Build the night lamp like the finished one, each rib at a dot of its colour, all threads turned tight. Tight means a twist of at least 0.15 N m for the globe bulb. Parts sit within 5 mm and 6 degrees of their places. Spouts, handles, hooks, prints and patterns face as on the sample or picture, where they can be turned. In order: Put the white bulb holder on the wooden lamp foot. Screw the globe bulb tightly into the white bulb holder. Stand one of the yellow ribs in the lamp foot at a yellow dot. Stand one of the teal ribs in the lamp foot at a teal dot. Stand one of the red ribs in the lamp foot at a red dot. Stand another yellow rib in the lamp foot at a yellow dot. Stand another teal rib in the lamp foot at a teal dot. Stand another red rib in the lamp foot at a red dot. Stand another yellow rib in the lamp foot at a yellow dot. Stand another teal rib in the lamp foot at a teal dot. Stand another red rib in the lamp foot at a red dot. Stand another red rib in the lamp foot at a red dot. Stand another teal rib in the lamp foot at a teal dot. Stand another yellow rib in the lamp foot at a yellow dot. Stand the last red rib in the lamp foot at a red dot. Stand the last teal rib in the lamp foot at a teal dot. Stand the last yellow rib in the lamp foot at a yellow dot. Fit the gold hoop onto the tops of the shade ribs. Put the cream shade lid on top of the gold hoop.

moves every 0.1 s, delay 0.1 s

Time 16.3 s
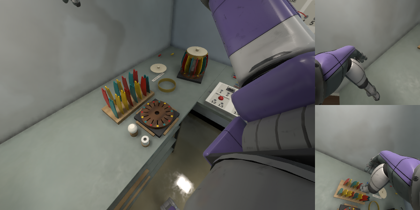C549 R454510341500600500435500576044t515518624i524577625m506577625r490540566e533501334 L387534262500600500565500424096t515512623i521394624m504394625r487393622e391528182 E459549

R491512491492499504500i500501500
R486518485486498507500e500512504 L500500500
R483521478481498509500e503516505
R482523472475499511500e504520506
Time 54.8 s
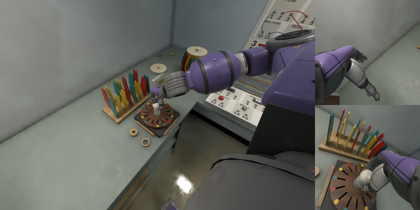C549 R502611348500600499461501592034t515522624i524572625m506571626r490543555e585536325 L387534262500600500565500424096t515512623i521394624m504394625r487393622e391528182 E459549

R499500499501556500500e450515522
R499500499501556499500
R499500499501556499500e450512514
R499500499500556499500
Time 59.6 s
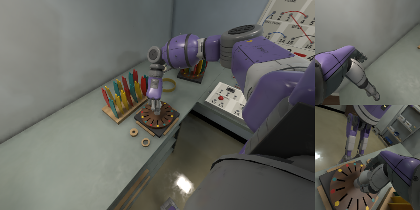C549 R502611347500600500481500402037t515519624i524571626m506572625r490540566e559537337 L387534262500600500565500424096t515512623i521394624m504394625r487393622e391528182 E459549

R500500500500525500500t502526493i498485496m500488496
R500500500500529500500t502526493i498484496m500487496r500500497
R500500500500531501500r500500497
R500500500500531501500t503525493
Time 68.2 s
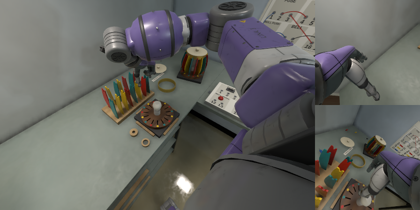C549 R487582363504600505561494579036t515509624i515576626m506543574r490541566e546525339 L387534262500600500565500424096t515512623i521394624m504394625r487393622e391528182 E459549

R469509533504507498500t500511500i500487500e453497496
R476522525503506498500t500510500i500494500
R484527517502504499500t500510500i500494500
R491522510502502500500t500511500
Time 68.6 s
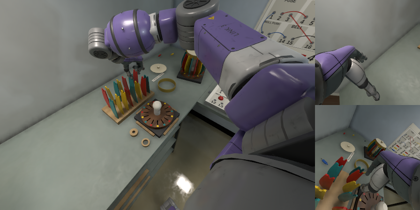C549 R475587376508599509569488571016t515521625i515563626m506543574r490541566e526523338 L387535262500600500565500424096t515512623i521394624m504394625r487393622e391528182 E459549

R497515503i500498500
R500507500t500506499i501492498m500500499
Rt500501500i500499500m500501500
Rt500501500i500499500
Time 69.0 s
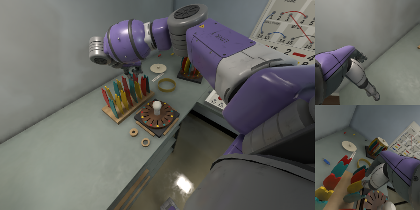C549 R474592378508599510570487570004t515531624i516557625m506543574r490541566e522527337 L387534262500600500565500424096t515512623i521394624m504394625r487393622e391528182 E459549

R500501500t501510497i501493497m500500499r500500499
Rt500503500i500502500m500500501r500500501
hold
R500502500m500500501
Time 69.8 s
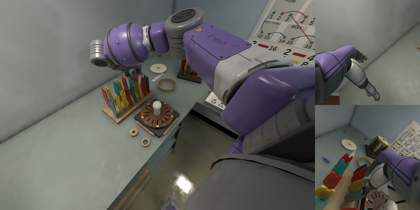C549 R473595378509599509571487569002t515534624i516559625m506544575r490541566e520529337 L387535262500600500565500424096t515512623i521394624m504394625r487393622e391528182 E459549

R501513500
R500509500t500505500i500494500
R500504500t500505500i501494500
Rt500502499i500496499
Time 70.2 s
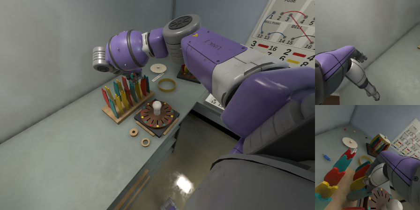C549 R473600378509599509571487569000t515538625i516555626m506544574r490541566e519532336 L387534262500600500565500424096t515512623i521394624m504394625r487393622e391528182 E459549

Rt501510496i502489495m500500498r500500498
Rt503519492i504481491m500500497r500500497
R500498500t503523490i504479489m500500497
R500492500m500500497r500500497
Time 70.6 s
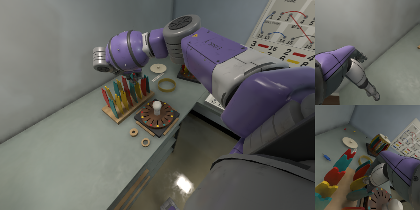C549 R473600378509599509571487569000t515539624i516553625m506544572r490541564e520532336 L387534262500600500565500424096t515512623i521394624m504394625r487393622e391528182 E459549

R499483499i504480491m500500497r500500497e501489501
R499473498t503521491m500500497e502483501
R502468496500501500500i504479490m500500497r500500497e506482501
R507469491499503500500e511483502
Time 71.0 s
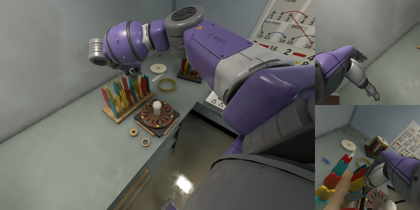C549 R473591378509599509571487569000t515540624i516553625m506544569r490541561e520528337 L387534262500600500565500424096t515512623i521394624m504394625r487393622e391528182 E459549

R515476485499506501500m500500497r500500497e516483503
R523486478498508502500e521480503
R529493473498509502500m500500497r499501498e524478501
R530499473498510502500e523484501
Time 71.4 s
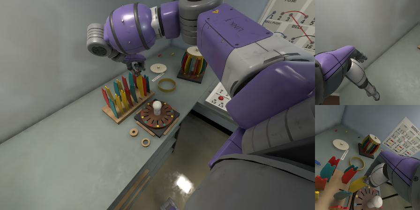C549 R481582370507599507577490563000t515540624i516553625m507544565r490541558e527519338 L387534262500600500565500424096t515512623i521394624m504394625r487393622e391528182 E459549

R524500478498509502500e519487500
R517502484498506501500m500501498r500501499
R509499492499503500500
hold
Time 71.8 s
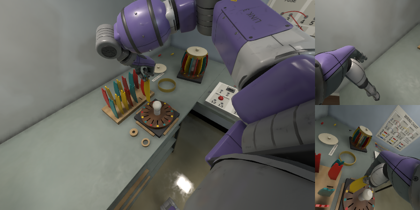C549 R490582361505600505584493554000t515540624i516553625m507545563r490542557e536514338 L387534262500600500565500424096t515512623i521394624m504394625r487393622e391528182 E459549

hold
R500500500
hold
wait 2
R501503500500501500500
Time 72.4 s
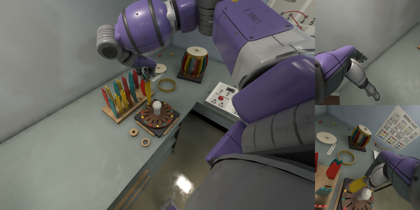C549 R491582361506600504584493554000t515540624i516553625m507545562r490543556e537514338 L387534262500600500565500424096t515512623i521394624m504394625r487393622e391528182 E459549

R502506501500502500500
R503509501500502500500
R503512501
R502513500500501500500
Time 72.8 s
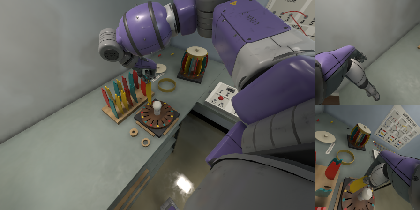C549 R492585361506600504585493552000t515540624i516553625m507545562r490543556e537515338 L387534262500600500565500424096t515512623i521394624m504394625r487393622e391528182 E459549

R501512500
R500511500
R500510500
R500508500
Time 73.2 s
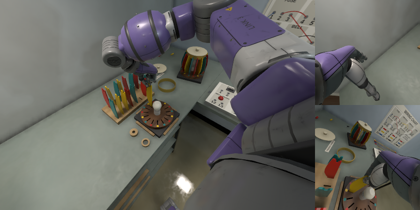C549 R492590361506600504586493551000t515540624i516553625m507545562r490543556e536518339 L387534262500600500565500424096t515512623i521394624m504394625r487393622e391528182 E459549

R500505500
R500503500t505521491r500501499
hold
hold
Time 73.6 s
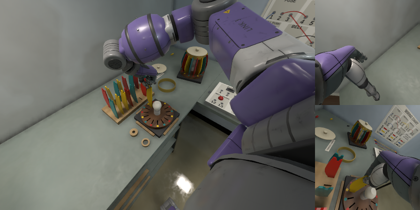C549 R492592361506600504586493551000t515540624i516553625m507545562r490543556e536519339 L387534262500600500565500424096t515512623i521394624m504394625r487393622e391528182 E459549

hold
R500502500
R499504499
R499506499
R499508499500500499500
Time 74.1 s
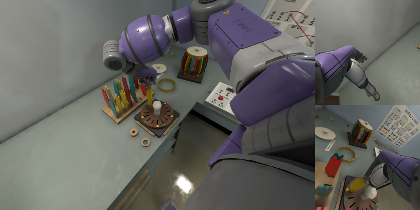C549 R492593361506600504586493551000t515540624i516553625m507545562r490544555e536520339 L387534262500600500565500424096t515512623i521394624m504394625r487393622e391528182 E459549

R499508499
R500507499500500499500
R500505500
hold
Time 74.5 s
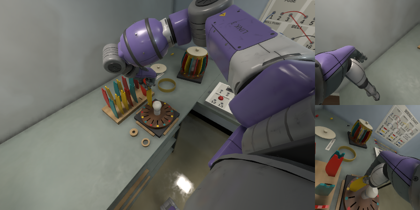C549 R491595361507600505586491551000t515540624i516553625m507545562r490544555e534521339 L387534262500600500565500424096t515512623i521394624m504394625r487393622e391528182 E459549

hold
hold
R501505500t504522490i504478489
R501507500e498500500
R501508500
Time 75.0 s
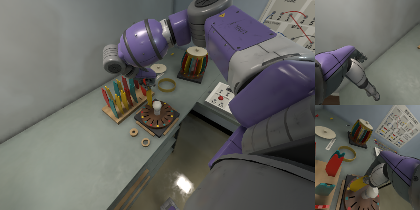C549 R491596361507600505586491551000t515540624i517553625m507545562r490544555e534521339 L387534262500600500565500424096t515512623i521394624m504394625r487393622e391528182 E459549

R500507500
R500506499
hold
hold
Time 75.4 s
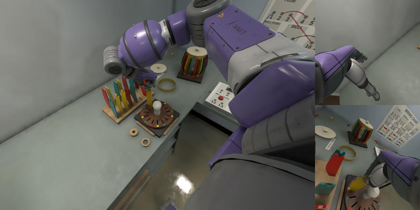C549 R491596361507600505586491551000t515541623i517553625m507545562r490544555e533521339 L387534262500600500565500424096t515512623i521394624m504394625r487393622e391528182 E459549

hold
R501504500t502511496i501488495
R501503500t500499500i500499500
R501502500i500501500
R501500499t500499500i500502500
R500494499t500499500i500502500
R500487500t500498500i500502500
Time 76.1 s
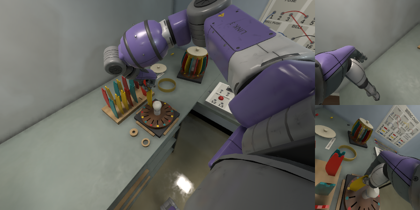C549 R492596361507600504585491551000t515538624i517556626m507545562r490544555e534521339 L387534262500600500565500424096t515512623i521394624m504394625r487393622e391528182 E459549

R500478503500499500500t500498500i500502500
R499471507500498500500
R497473517501496499500t500498500i499502500m500499505r500498504
R494482529501494499500i499502500m500499504r500499505e496490498
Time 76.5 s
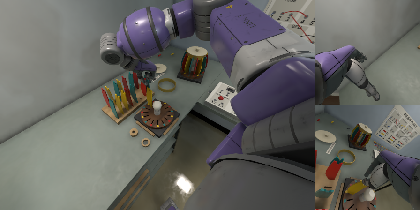C549 R491586363507600505584491553000t515536624i517558626m507545563r490543555e536517338 L387534262500600500565500424096t515512623i521394624m504394625r487393622e391528182 E459549

R492491540501492499500t500498501m500499508r500499505e493494498
R491497548501490499500m500500505r500499506e489501499
R491503547501490499500e488505499
R492505541502491499500m500500502r500499504
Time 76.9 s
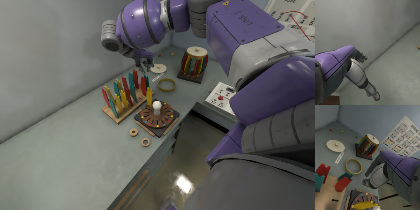C549 R488583381508599506577490563002t515534625i516559626m507544570r490541563e533515338 L387535262500600500565500424096t515512623i521394624m504394625r487393622e391528182 E459549

R494511528502493500500m500500502
R497517517502495500500m500500502
R499523508m500500502
R499527503
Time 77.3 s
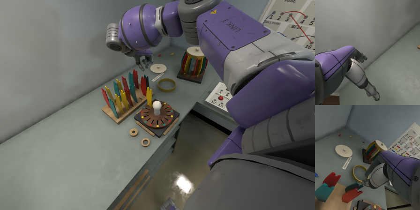C549 R486588392508599509571488569002t515534625i516559626m507544573r490541565e528519338 L387534262500600500565500424096t515512623i521394624m504394625r487393622e391528182 E459549

R500527500
R500521500t500504500i500497500r500500501
R500515499t500506500i500495500
R500509499t500506500i500495500
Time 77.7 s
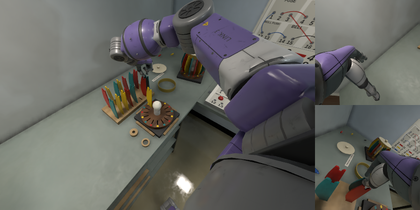C549 R486598392508599509571488569000t515536625i516558626m507544574r490541566e526525338 L387534262500600500565500424096t515512623i521394624m504394625r487393622e391528182 E459549

R500505500t500506500i501494500
Rt501504499i501495499
Rt501512495i502487495m500500498r500500498
R500500500t503520491i504480490m500500497r500500497
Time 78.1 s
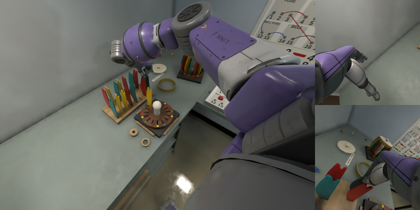C549 R485600392508599510571488569000t515539625i516555626m507544574r490541566e526527338 L387534262500600500565500424096t515512623i521394624m504394625r487393622e391528182 E459549

R500499500t503523490i504478489m500500497
R500494500t503523490m500500497r500500497e500493500
R500487500i504478490m500500497r500500497
R499475499m500500497
